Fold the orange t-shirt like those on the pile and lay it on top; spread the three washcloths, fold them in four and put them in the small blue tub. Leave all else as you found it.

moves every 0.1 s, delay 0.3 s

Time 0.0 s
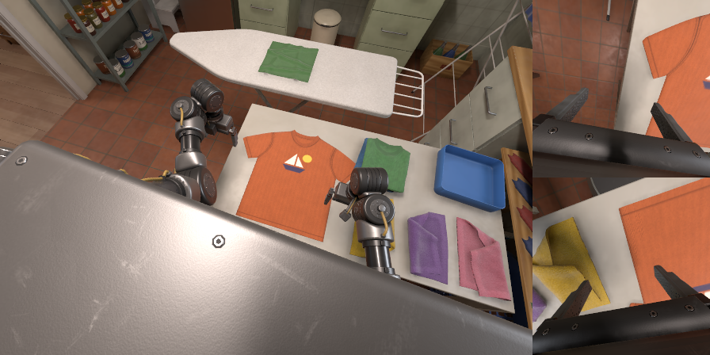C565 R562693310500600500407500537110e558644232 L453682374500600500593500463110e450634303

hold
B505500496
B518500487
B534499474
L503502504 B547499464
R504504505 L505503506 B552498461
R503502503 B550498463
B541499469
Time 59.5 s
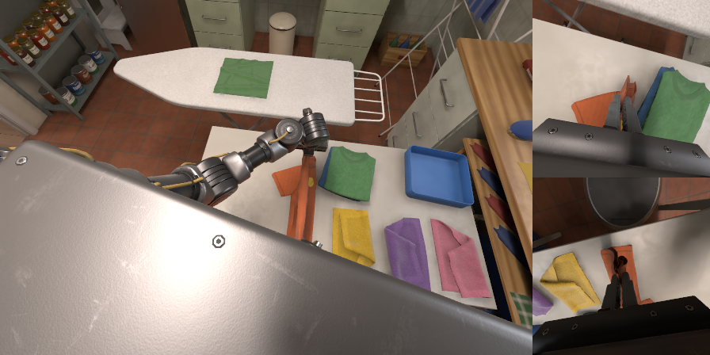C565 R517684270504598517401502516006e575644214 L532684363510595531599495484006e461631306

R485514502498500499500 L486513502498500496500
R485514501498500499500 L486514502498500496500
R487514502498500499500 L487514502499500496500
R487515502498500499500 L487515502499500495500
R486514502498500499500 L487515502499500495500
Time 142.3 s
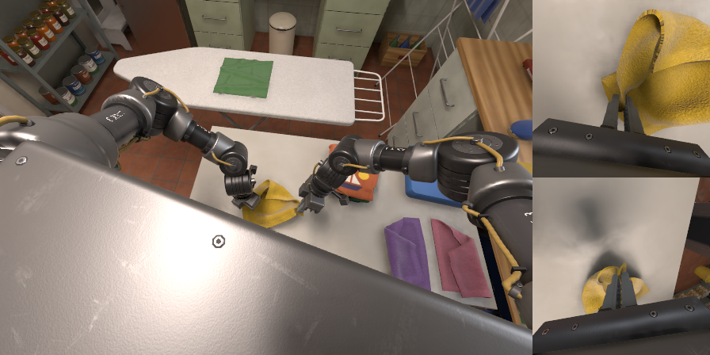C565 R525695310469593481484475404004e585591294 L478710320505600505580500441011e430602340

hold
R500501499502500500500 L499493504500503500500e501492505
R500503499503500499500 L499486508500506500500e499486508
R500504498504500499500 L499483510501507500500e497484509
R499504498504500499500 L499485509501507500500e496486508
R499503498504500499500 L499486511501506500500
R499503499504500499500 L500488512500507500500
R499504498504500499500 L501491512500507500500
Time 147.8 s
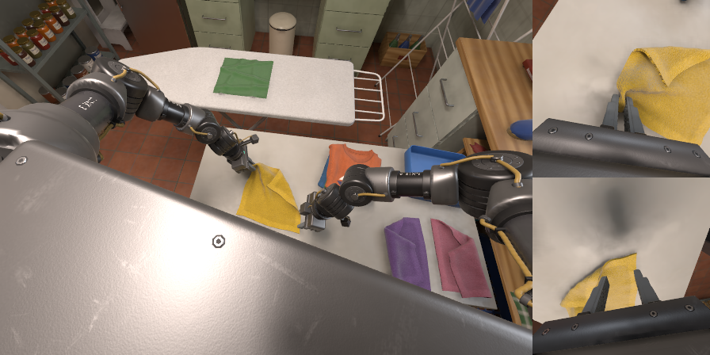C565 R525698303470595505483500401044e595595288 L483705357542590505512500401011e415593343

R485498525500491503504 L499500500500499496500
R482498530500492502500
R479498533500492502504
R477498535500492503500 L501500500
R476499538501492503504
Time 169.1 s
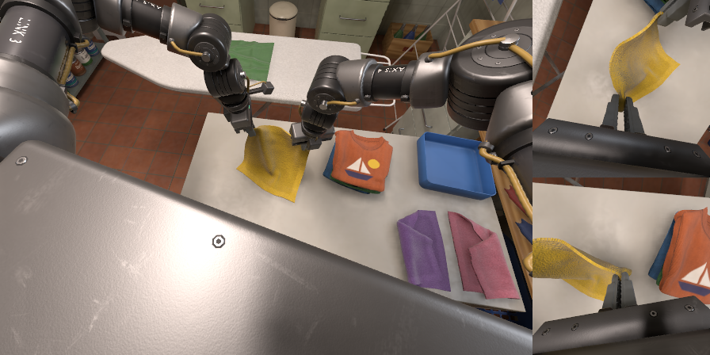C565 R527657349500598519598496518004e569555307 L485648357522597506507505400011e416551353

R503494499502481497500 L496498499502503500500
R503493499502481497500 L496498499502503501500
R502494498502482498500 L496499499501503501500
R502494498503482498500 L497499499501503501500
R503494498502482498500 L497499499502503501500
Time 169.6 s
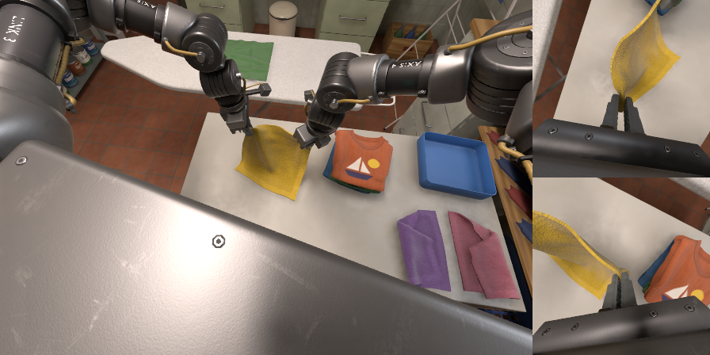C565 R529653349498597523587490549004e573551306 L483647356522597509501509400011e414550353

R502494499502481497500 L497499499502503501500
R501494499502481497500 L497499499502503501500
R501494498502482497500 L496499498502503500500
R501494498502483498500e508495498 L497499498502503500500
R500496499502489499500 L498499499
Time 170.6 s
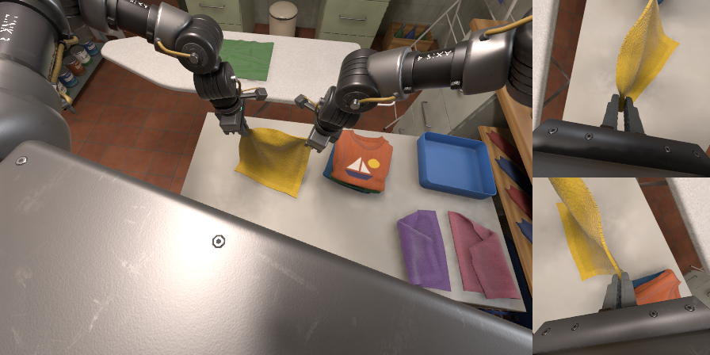C565 R530648347492596527546480587004e579544305 L480646355521597512492514401011e412549352

hold
hold
hold
R501487498 L499489499497500501500e502487500
R502474496 L498478497495500501500e501481499
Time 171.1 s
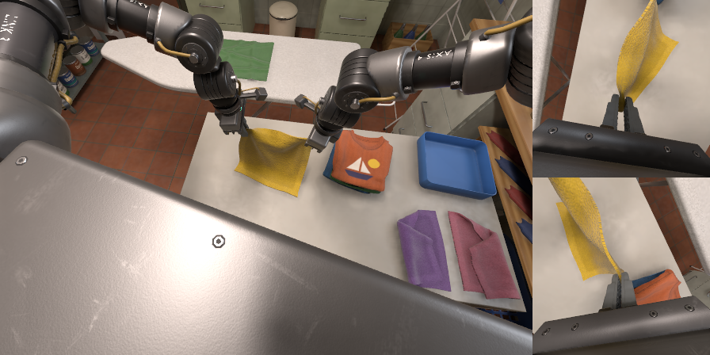C565 R530648347492596526546480587004e579544305 L480646355521597512492514401011e412549352

R502468494 L498474494494500501500
R501471490 L498477491494500502500
R499477489 L497481490493500502500
R499483488 L497486489493500502500
R497490483498500500500 L496492484493500501500
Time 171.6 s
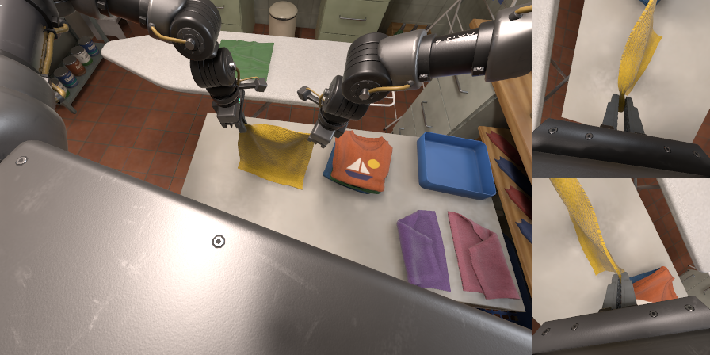C565 R530639345492596527546480587004e580537304 L479639354520598505492507401011e411543352

R496493477497500500500 L495495477493500501500
R494496468496500501500 L493497468493500502500
R492496460497500501500 L492497461493500502500e498497499
R492497455497500501500 L491497456493500502500
R492497454497500500500 L490497455493500501500
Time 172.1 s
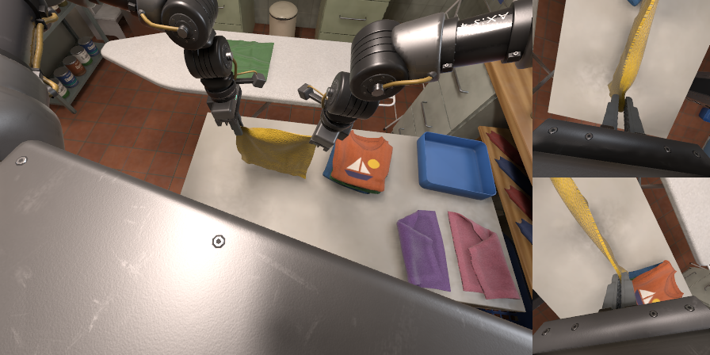C565 R529632336492597524546482587004e583530302 L477633345517598493492495400011e410539351

R491497457496500501500 L490498457492500501500
R492499461496500501500e492493500 L491499462492500502500
R494499471496500501500e493494500 L494499472492500502500
R496500481496500500500e496499501 L497500481493500502500
R499502492 L499502492495500501500
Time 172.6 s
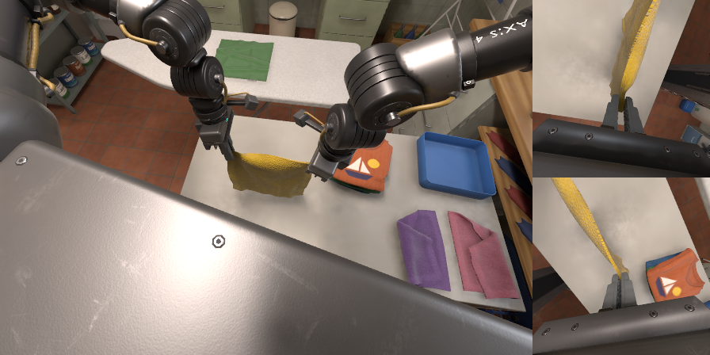C565 R525630314490598519546488588004e582528301 L472632324514597481493482402011e408539351

R500506500 L501506500
R501511506 L502510506
R501515509 L502514509
R503517511 L502516511
R503517512 L502517512501500500500
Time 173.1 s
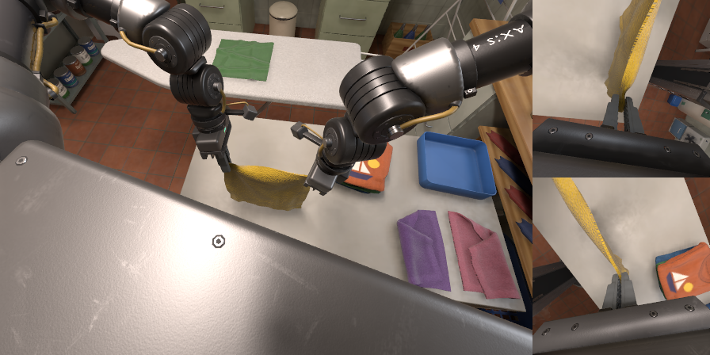C565 R523632308490598515546491588004e580527302 L471633317512596473493474404011e408541351

R503518513 L503518514502500500500e506508502
R503518515 L503518515503500499500
R504519518 L504519517504500499500
R504521520 L504521520504500499500
R505522522 L505522523504500499500
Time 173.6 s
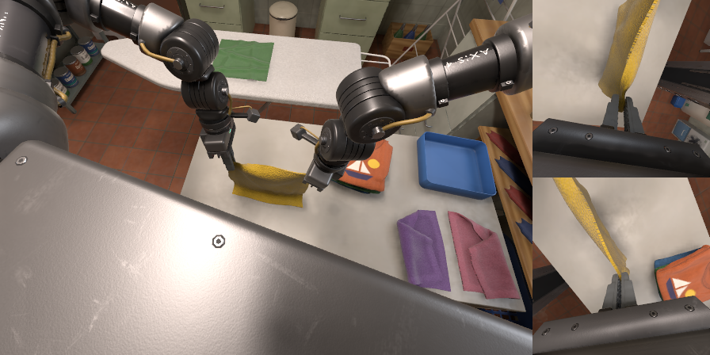C565 R525641314490598515546492588004e582536303 L472642324512596474493475403011e410547352

R506522523 L505523524503500499500
R506522524 L506523524503500499500
R506523525 L506523525504500500500
R504523524 L505522524504500500500
R505522523 L505521523504499499500
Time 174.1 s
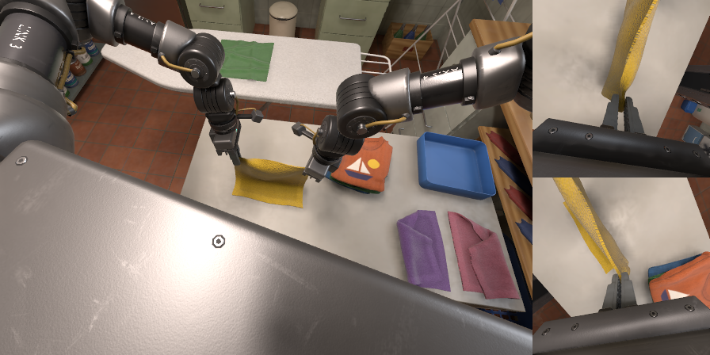C565 R527652325490598515546492588004e582545304 L475653335514597479492480402011e412553352

R505521523502500500500 L505521522503499499500e508510501
R504520522503500500500e498523499 L505521521502500499500e512508502
R504520521503500500500e498525498 L505520522502500500500e513510502
R505520521503500500500e498526498 L505520522502500500500
R505520521503500499500e496525497 L505520521
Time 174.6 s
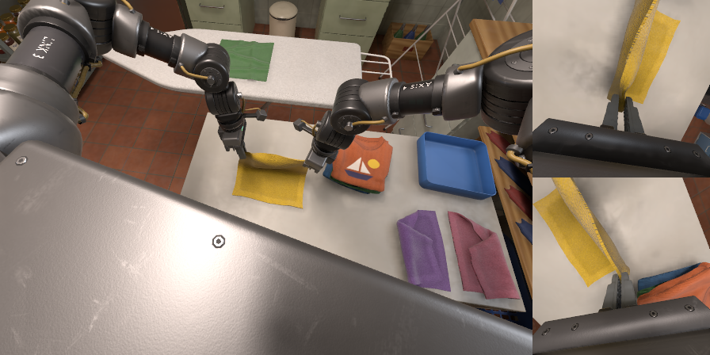C565 R530663338490598516546491588004e580555305 L478665347515598485492486401011e417560353

R505520521503500499500e493523498 L504520520502500499500
R505520522503500499500e490520498 L504519521
R504520521504500499500e490522497 L504519521502500500500
R504519521e489524496 L505519521
R505520521503500500500e488523496 L505520520502500500500
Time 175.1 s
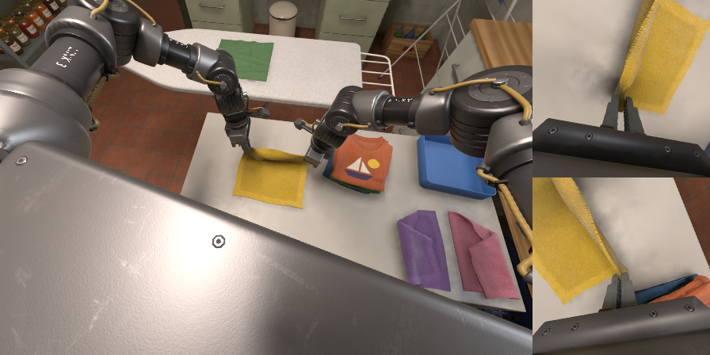C565 R532674349491598520546486588004e578568304 L480675358515598487492488401011e423566353

R505519521503500500500e485523496 L505519520
R503518520504500499500e483523495 L504517519
R502512512e489516496 L502511512
R501504504 L501504504501500500500
hold
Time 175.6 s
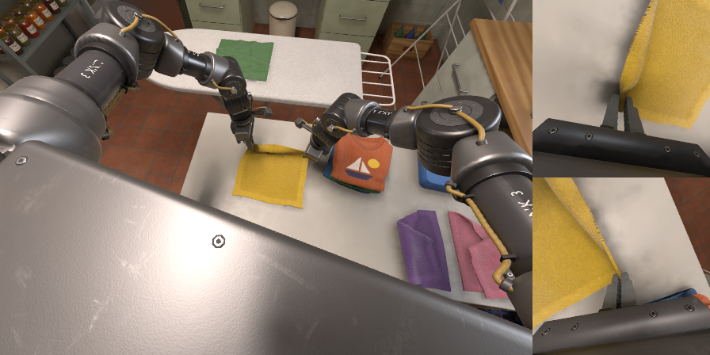C565 R535684360491596525546482587004e571580302 L482685368515598489492490401011e432573353

hold
hold
R500500500
R500501501500500500506 L500500501500500500510
R501501502 L499500503
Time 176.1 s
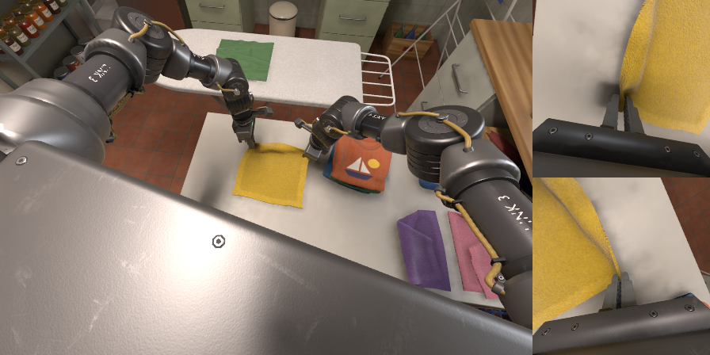C565 R535686362492596527546480587004e568584301 L483687371515598490492491401011e435575352

R501501503500500500514 L499500504500500500513
R501501505 L499501505
R501500506500500500503 L500501506
R501500508501499500500 L499500508
R502500509502498499500 L499499511500500500504
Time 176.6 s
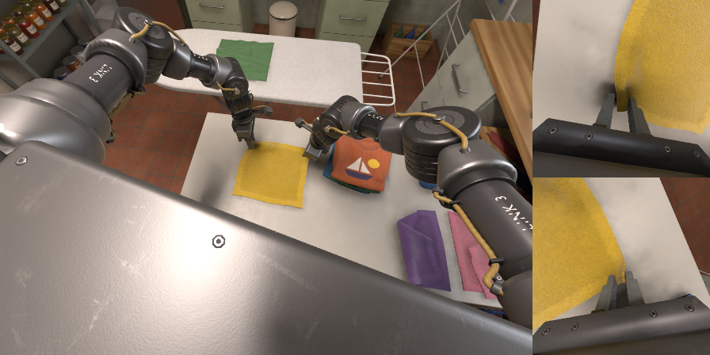C565 R535687363492596527546480587018e567584301 L483687372515598490492491401024e435576352

R502499510503498499500 L499499513
R502499511503498499505 L499499513
R503499511503498499500 L498500513
R502499509 L498500512500500500504
R501499506502499499500 L498499509
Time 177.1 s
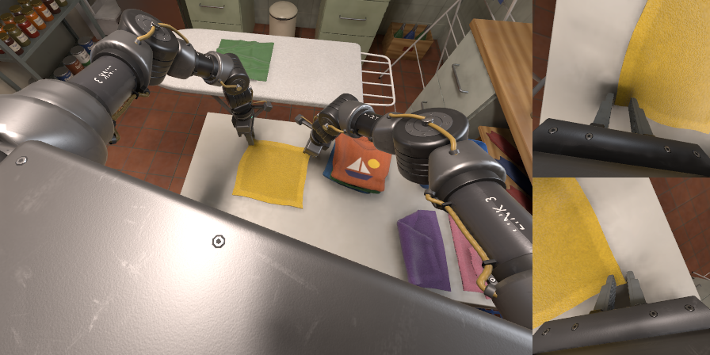C565 R536687368492595529544477587026e564585301 L482687377516598490492491401028e438576352

R501498504502499499508 L498497505500500500504
R501495502e506500499 L498495502
R501490500500499500505 L498491500501500500504
R500486498 L498486500
R499480498500500500505 L498482500500500500504
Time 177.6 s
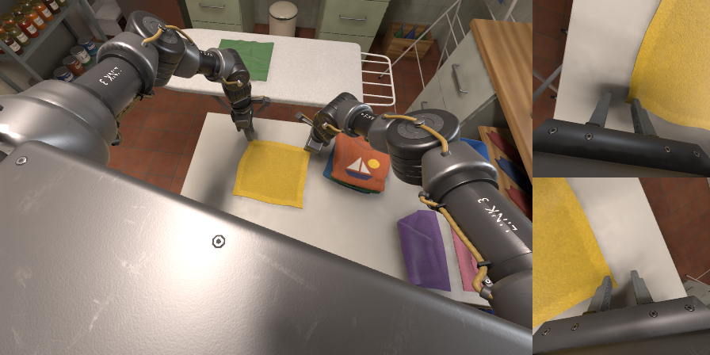C565 R537686371493594532541473587034e561585301 L481686382515598489492491401036e440577352

R499478497 L499480498
R499482497 L499483498
R500490498
hold
hold
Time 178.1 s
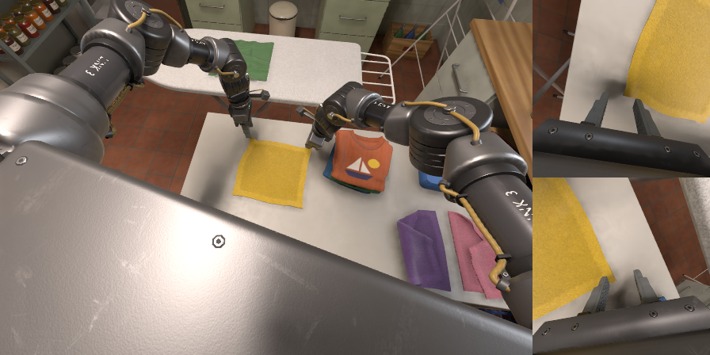C565 R537677370493594532541473587044e568580302 L480678382516598490492491401044e436571353

hold
R497501490498498500500 L498499490501501499500
R494501480495496500503 L497499480502502499503
R493500476493495500500 L496499475502503499500e481494500
R492499476493495500500 L496500475502503500500e486495500
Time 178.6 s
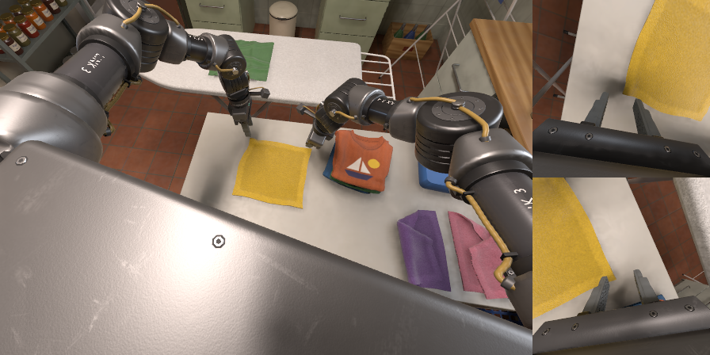C565 R537676370493595532541474587044e570578303 L480677381516598490492491401044e435570353

R493500476493495500500 L497500476502503500500e486496499
R493501476493496500500 L497500476502503499500e486498499
R493501476493496500500 L497500476501504499500
R492501476493495500500 L496500476501503499500
R492500476493495500503 L496500475502503500500
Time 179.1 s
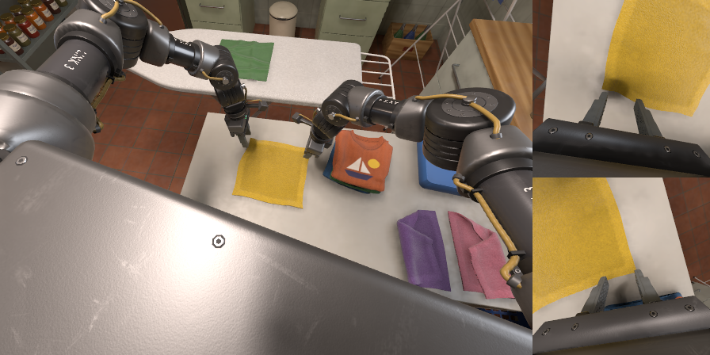C565 R533676358491598520533484593047e572576303 L478677369516598493486495401047e426567353

R492500476493495500500 L496500476502503500503
R493500476493495500500 L497500476502504499500
R494501478494495500500 L497500478501503499500
R495500486496497500500 L497500485501502500500
R498500494
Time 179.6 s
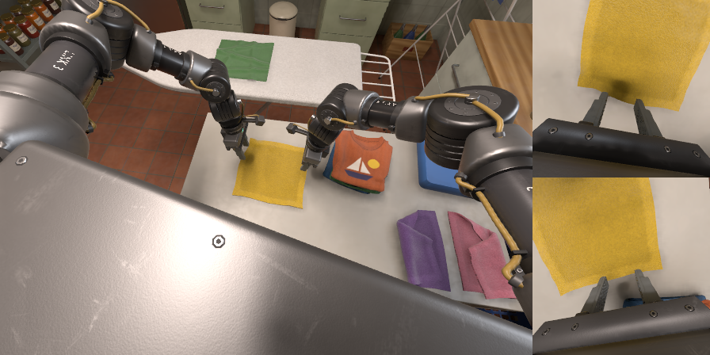C565 R529677345490599507525495597050e573575303 L476678357517598495481499402047e420567353

hold
hold
hold
hold
hold
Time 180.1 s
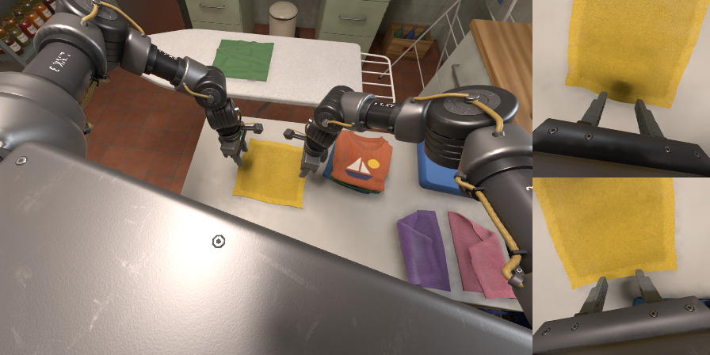C565 R527677341489599502521500598050e572575303 L475678352517598496478500402050e417568352

R499507499 L501506500
R499514498500500500496 L502513499500500500496
R499518497 L502517498
R500518498500500500494 L502517499500500500494
R499518498 L502517499
R499516498 L502516498
R499510498 L502510499
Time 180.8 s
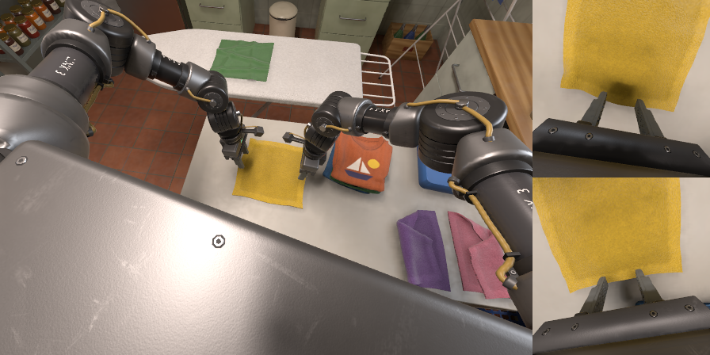C565 R527682340489599502521500598046e571578302 L476682351517598496478500402047e419571352

hold
hold
hold
hold
R500502500 L499502500
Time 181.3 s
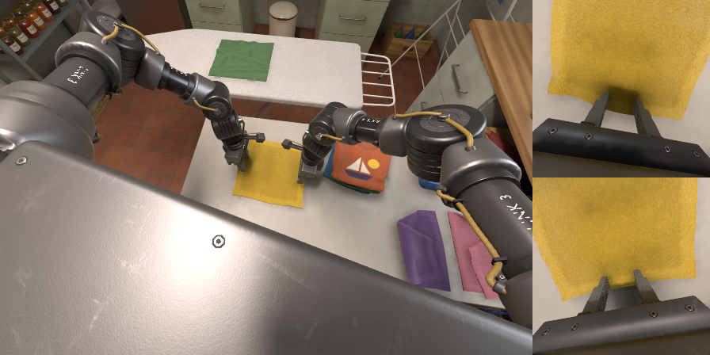C565 R527688339489599502521500598044e568583301 L477688351517598496478500402044e421576351

R500504500 L499504500
R500506500 L500505500
R500505500 L501505500
hold
hold
hold
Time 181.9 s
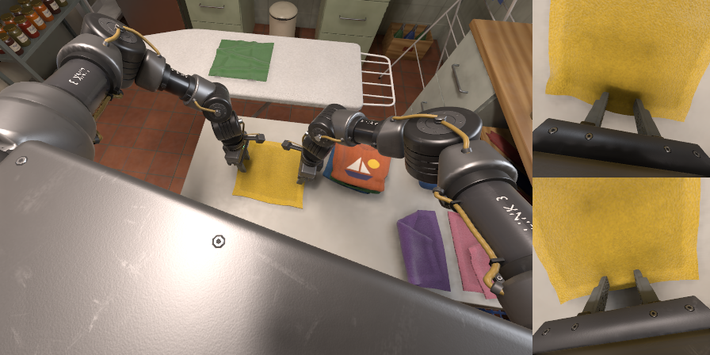C565 R527690339489599502521500598044e568584301 L477690351517598496478500402044e421577351

R501502500500500500493 L500502500500500500492
hold
hold
hold
R500502499499500500492 L500502500500500500493
hold
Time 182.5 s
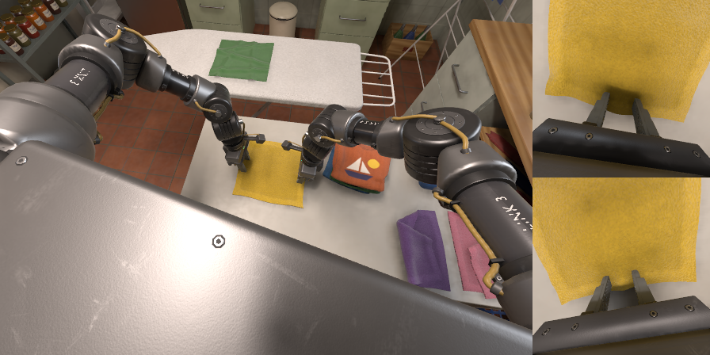C565 R527690340489599503521500598037e568584301 L477690351517598496478500402036e422577351

hold
hold
R501502500500501500492 L499502500500500500492
hold
R501502500500500500500
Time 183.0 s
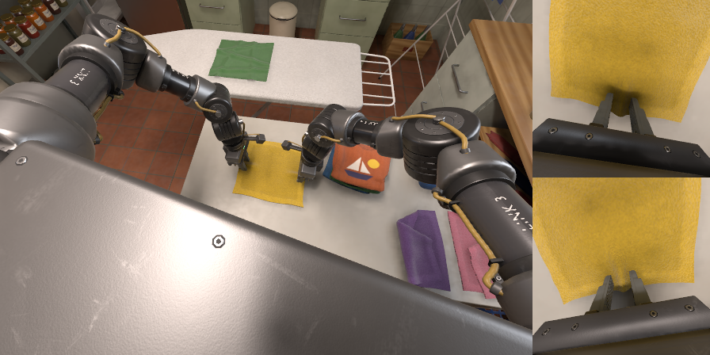C565 R527690340489599502521500598029e567584301 L477690351517599496478500402029e421577351

hold
hold
R501502500500500500492 L499502500499500500492
hold
L500502500500500500500
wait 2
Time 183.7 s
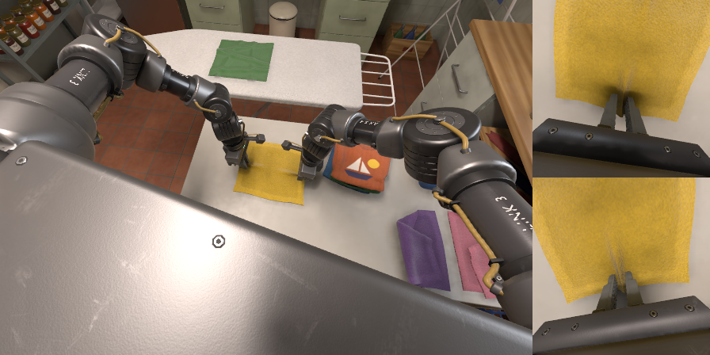C565 R527690340489599503521500598014e568584301 L477690351517598496478500402014e421577351

hold
R500502500500500500493 L500502500500500500493
R500502500500500500493 L500502500500500500493
R501502499499500500495 L499502500500500500494
R501502499
hold
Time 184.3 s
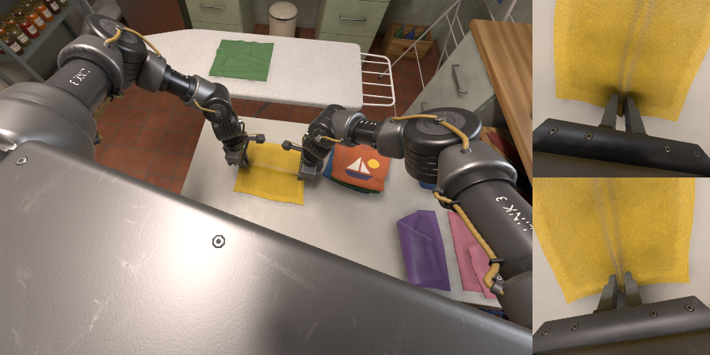C565 R527690340489599503521500598011e568584301 L477690351517598496478500402012e421577351

hold
R500502499500500500490 L500502500500500500490
hold
hold
hold
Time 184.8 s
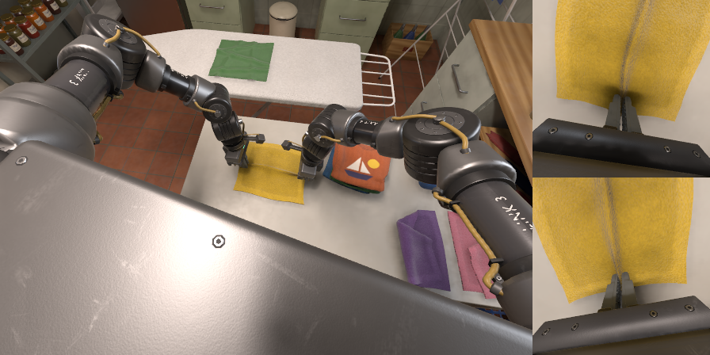C565 R527690340489599502521500598005e567584301 L477690351517598496478500402006e421577351

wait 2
R501494501 L500494502
R501485502 L500486503
R501479504 L500480504
R501479503 L501479503
R501478503 L501479502
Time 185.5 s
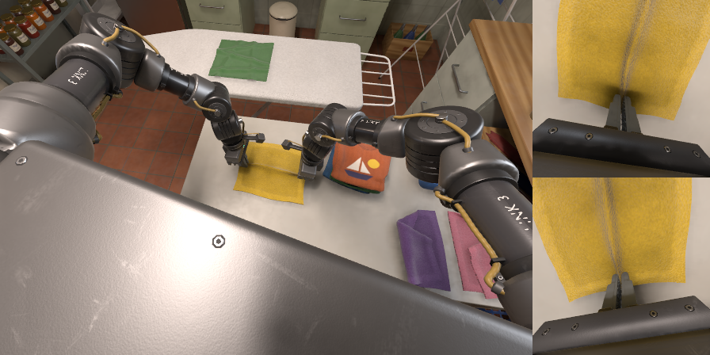C565 R527688340489599502521500598004e568584301 L477688351517598496478500402004e421577351

R501479503 L501479503
R501479504 L500479503
R501479503 L501479504
R501478503 L501479503e499482503
R501479503 L501479503e498484502
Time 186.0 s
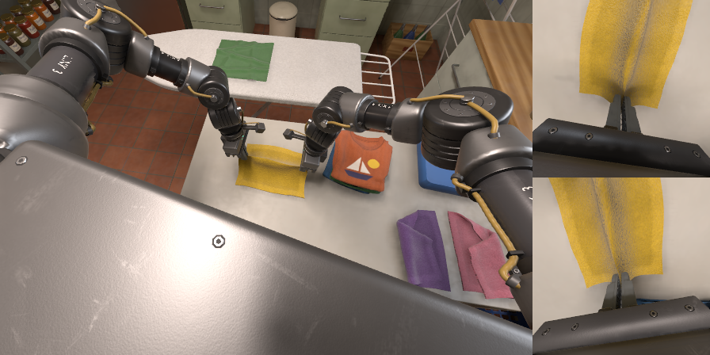C565 R527677341489599502521500598004e571576303 L477677353517598496478500402004e418570352

R501479503 L500479503e496486501
R501479503 L500479503e497486501
R501479503 L501479503e497484501
R501480503 L501481503
R501487502 L501487502
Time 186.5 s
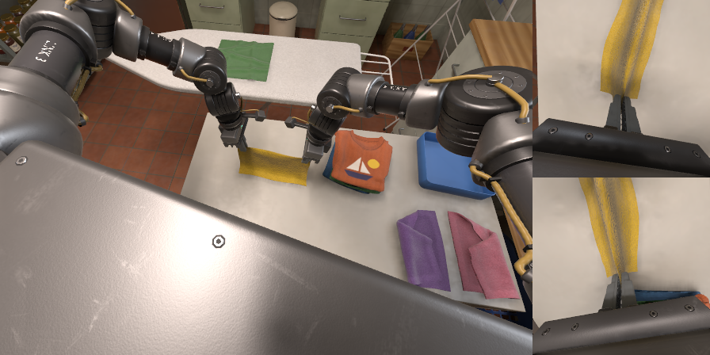C565 R528666343489599502521500598004e574568305 L477666355517598496478500402004e416562353

hold
hold
hold
R500500500
hold
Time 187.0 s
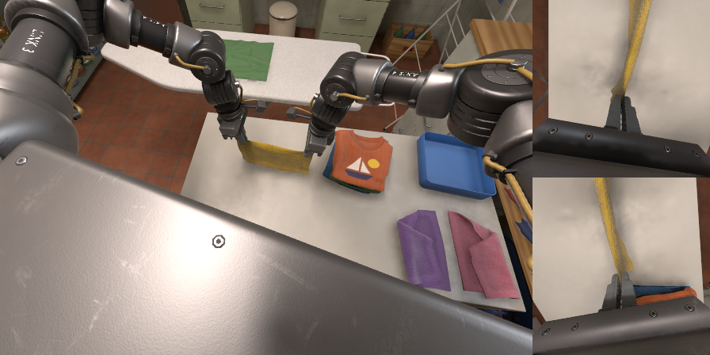C565 R528659344489599502521500598004e575563305 L478660356517598496478500402004e415556353

hold
hold
hold
hold
hold
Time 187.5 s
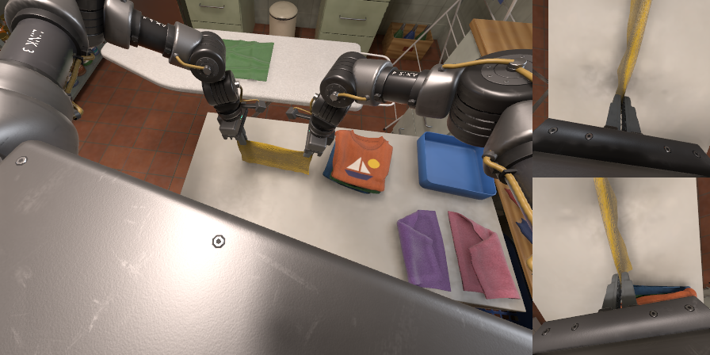C565 R528659344489599502521500598004e575563305 L478660356517598496478500402004e415556353

hold
hold
hold
hold
hold
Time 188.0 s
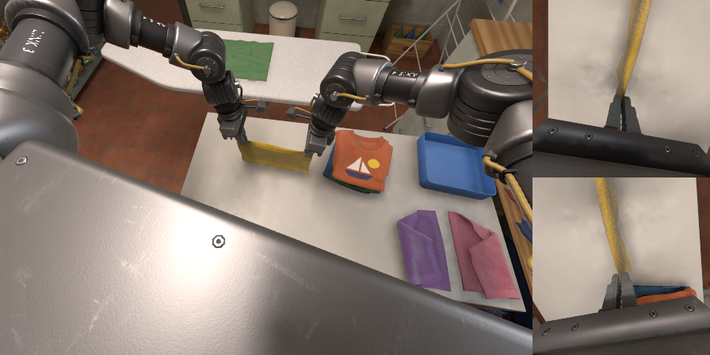C565 R528659344489599502521500598004e575563305 L478660356517598496478500402004e415556353

hold
hold
hold
hold
hold
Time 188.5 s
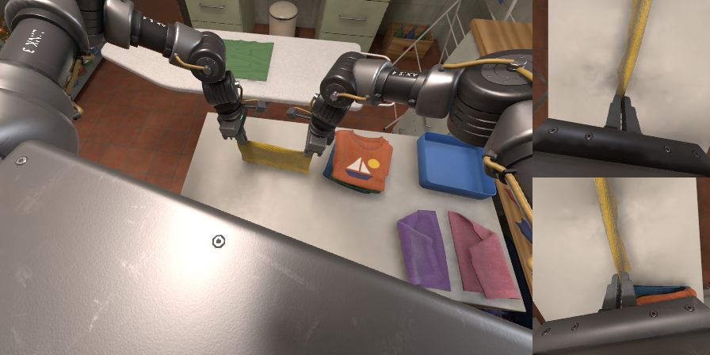C565 R528659344489599502521500598004e575563305 L478660356517598496478500402004e415556353

hold
hold
hold
hold
hold
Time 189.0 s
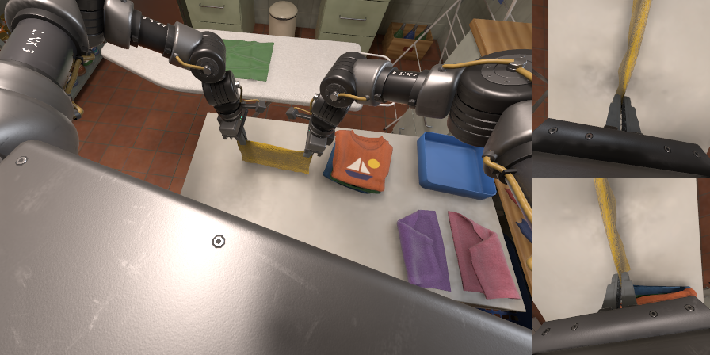C565 R528659344489599502521500598004e575563305 L478660356517598496478500402004e415556353

hold
hold
hold
hold
hold
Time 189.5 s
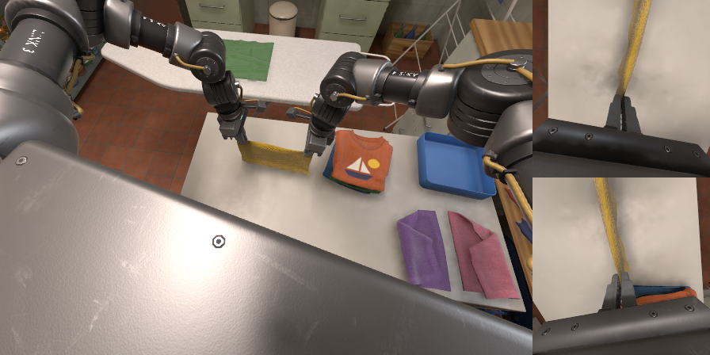C565 R528659344489599502521500598004e575563305 L478660356517598496478500402004e415556353

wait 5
R499503496 L499503496
R498507492 L498507491
R498509490 L497509489
R498509489 L497509488
R498509488502500499500 L498509488502500500500
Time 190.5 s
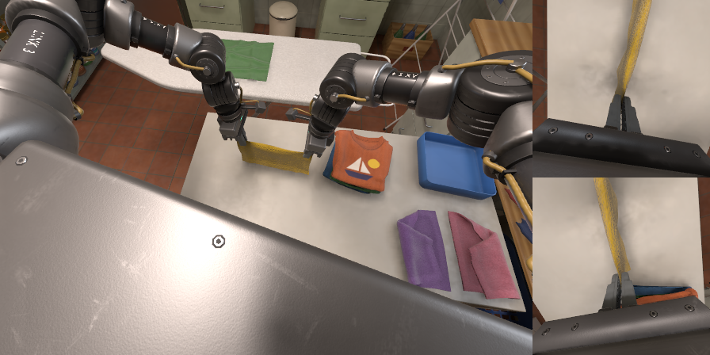C565 R528660343489599502521500598004e575563305 L477661355517598496478500402004e415557353

R497510487504500499500 L498510487503500499500
R497511487505500499500 L497510486504500499500
R497511486505501499500 L497511486505500499500
R497511486505500499500 L497512486505500499500
R497512485505500499500 L497512485505500499500
